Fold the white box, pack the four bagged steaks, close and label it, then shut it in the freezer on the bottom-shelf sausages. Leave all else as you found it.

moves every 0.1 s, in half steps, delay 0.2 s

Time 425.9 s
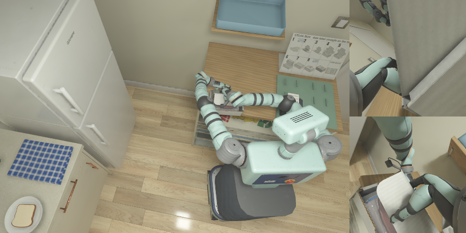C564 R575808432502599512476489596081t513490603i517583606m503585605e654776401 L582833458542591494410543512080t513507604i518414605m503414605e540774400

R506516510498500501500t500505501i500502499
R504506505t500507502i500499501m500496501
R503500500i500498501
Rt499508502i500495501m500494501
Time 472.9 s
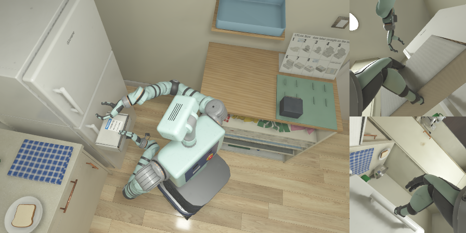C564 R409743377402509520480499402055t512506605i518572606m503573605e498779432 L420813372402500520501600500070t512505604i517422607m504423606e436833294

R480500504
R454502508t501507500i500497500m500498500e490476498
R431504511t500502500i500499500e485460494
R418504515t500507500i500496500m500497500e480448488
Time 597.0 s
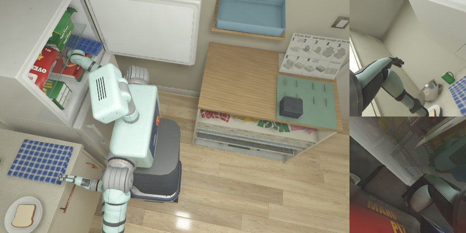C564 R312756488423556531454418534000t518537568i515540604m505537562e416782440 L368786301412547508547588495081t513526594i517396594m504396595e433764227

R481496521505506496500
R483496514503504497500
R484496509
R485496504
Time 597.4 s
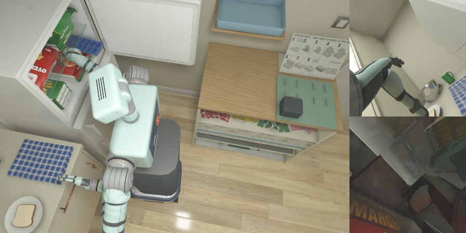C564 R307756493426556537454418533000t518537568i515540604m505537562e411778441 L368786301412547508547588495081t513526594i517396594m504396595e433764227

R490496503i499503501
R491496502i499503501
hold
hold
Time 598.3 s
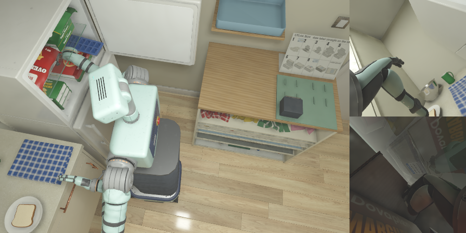C564 R303756495426556538454418533000t518537568i514540604m505537562e407775441 L368786301412547508547588495081t513526594i517396594m504396595e433764227

R487510503496502493500i500502501
R487508503495502494500
R484504503496500495500i500501500
R483500504499500496500i500499499
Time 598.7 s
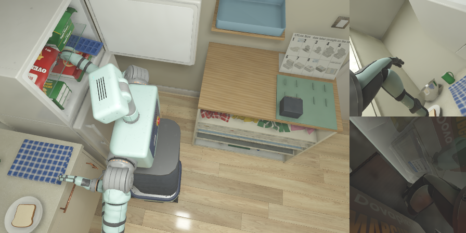C564 R300759495430561537451421536000t518537568i515540604m505537562e404773441 L368786301412547508547588495081t513526594i517396594m504396595e433764227

R480498504i500498499
R481496503501500502500i500501500
R483492501
R483492504501500504500i500501501
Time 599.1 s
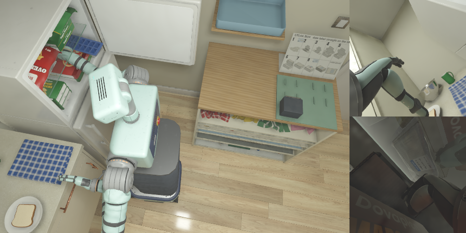C564 R296759496431563536449423537000t518537568i515536602m505537562e401769441 L368786301412547508547588495081t513526594i517396594m504396595e433764227

R483490504i499502501
R484490503503498503500i500501501
R484488503504498505500i500500499
R487488503502500506500
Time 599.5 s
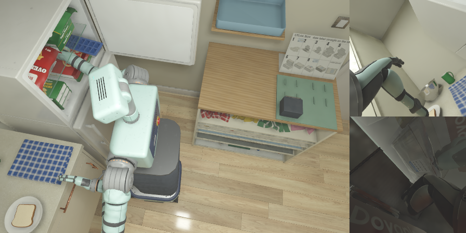C564 R292758496429561536451421536000t518537568i515535603m505537562e398765441 L368786301412547508547588495081t513526594i517396594m504396595e433764227

R487490503501500504500i500501500
R486490502503500503500
R488494502
R490496501501500502500i500501501
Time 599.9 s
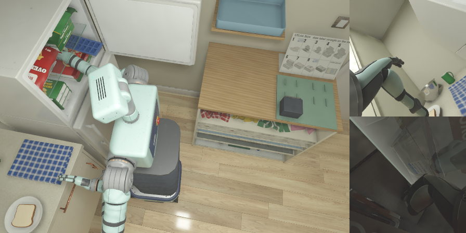C564 R288756497427558537453419534000t518537568i516534601m505537562e395761441 L368786301412547508547588495081t513526594i517396594m504396595e434764227

Ri500500501
R500496500i500499500
hold
hold
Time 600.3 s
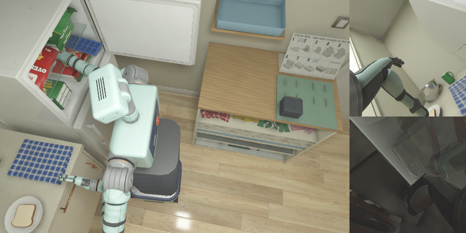C564 R286756497427557538454418533000t518537568i516533602m505537562e394760441 L368786301412547508547588495081t513526594i517396594m504396595e434764227

R501498502i499501500
R498498504i499502501
R497496505500502500500
R495496507500504500500
R492496506500504500500i499502501
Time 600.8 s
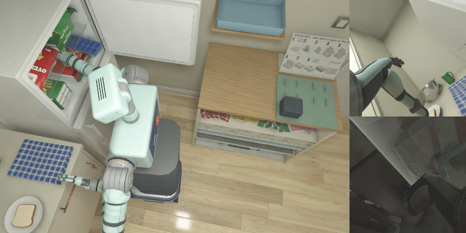C564 R285756498427557538454418533000t518537568i516532601m505537562e393758441 L368786301412547508547588495081t513526594i517396594m504396595e434764227

R494498505
R495496504500502500500i499503501
R498496504
hold
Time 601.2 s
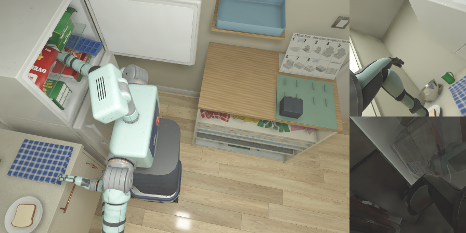C564 R284756499428557540454418535000t518537568i516533602m505537562e390754440 L368786301412547508547588495081t513526594i517396594m504396595e434764227

hold
R504498499
R509498498
R513496497
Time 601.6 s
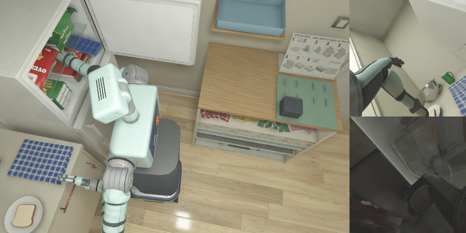C564 R283756499428557540455418535000t518537568i516534602m505537562e390754440 L368786301412547508547588495081t513526594i517396594m504396595e434764227

R515496496i499502501
R519498494
R522498492498498501500
R531496484498496501500
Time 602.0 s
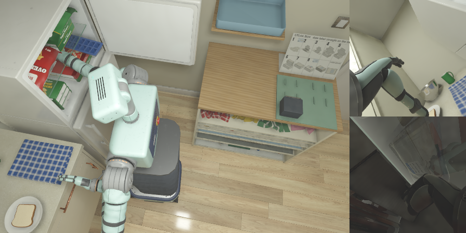C564 R285756499428557540455418535000t518537568i515537603m505537562e393759440 L368786301412547508547588495081t513526594i517396594m504396595e434764227

R540496476498494501500i500501501
R545498472497492503500
R548502473497492503500
R542502478497494503500i500501500
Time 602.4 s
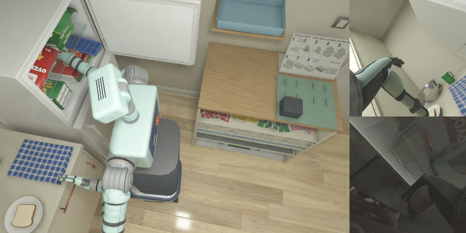C564 R293755494426557537454418534000t518537568i515539604m505537562e401769440 L368786301412547508547588495081t513526594i517396594m504396595e434764227

R531498484498496501500
R516498491
Ri500499500
hold
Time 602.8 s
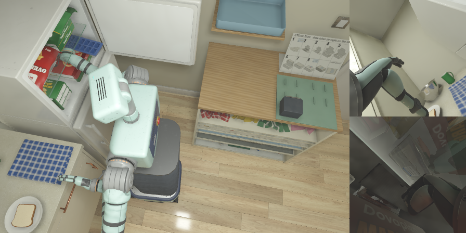C564 R300756490424557533454418534000t518537568i515539604m505537562e407776440 L368786301412547508547588495081t513526594i517396594m504396595e433764227

Ri500499500
R506496498i500501500
R522496495498498501500
R539496490
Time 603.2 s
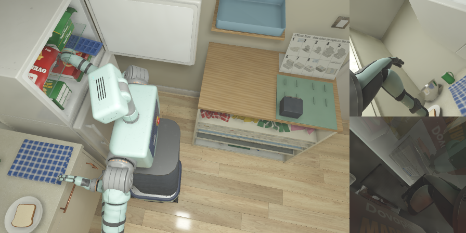C564 R300756490424557533454418534000t518537568i515539604m505537562e408776440 L368786301412547508547588495081t513526594i517396594m504396595e434764227

R556496486500498500500
R567496483i500501500
R571496482500498500500
R571496482i500501500
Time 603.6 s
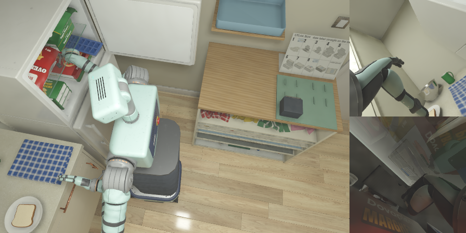C564 R310756487424557531453418534000t518537568i515538604m505537562e417783440 L368786301412547508547588495081t513526594i517396594m504396595e434764227

R570496480499498498500i500501500
R571496482
R574496485500498500500i499500500
R576496485
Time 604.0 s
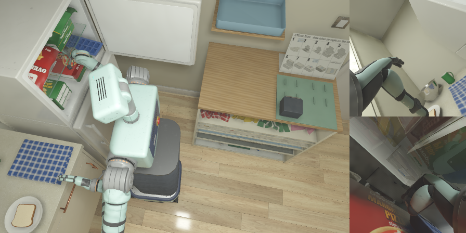C564 R325755483424557530452419533000t518537568i515537604m505537562e429789439 L368786301412547508547588495081t513526594i517396594m504396595e433764227

R579496488499502498500i500501501
R580496492i500502501
R580496492500502500500i500502501
R581496494500504500500
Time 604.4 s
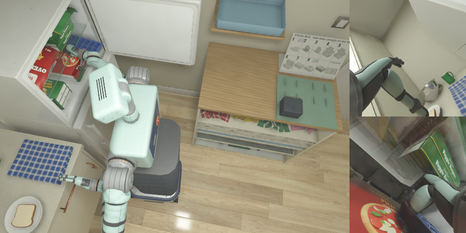C564 R342755480424558530452419534000t518537568i515538604m505537562e443793438 L368786301412547508547588495081t513526594i517396594m504396595e433764227

R581496494
R580496492499504498500
R577498495499504498500
R574498500499504498500
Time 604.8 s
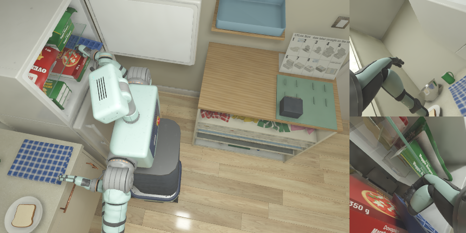C564 R360755479425558532453419535000t518537568i515540605m505537562e458795436 L368786301412547508547588495081t513526594i517396594m504396595e433764227

R567498508500506497500
R561500514500508497500
R559502513499508498500
R559502513499510498500
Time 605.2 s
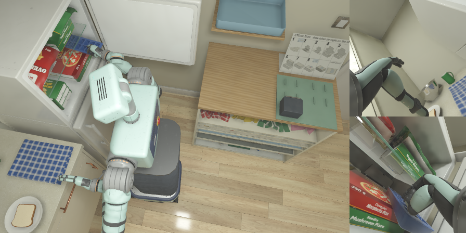C564 R376755480427559535453420537000t518537568i515540605m505537562e472794434 L368786301412547508547588495081t513526594i517396594m504396595e433764227

R558500516499510498500
R555502516497508497500e592456519
R544508515497508497500e593450526
R531514515499506498500
